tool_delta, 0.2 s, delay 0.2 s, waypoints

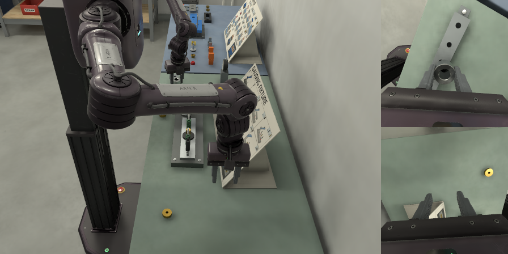R 117 712 630, 0 100 0, -100 0 2, 50. L -47 848 1367, -6 98 17, 95 0 33, 37. Base. Camera 1754, 2 64 77, 100 -3 0

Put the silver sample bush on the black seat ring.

R500499500500501500500 L502500490500500501464 B500500500
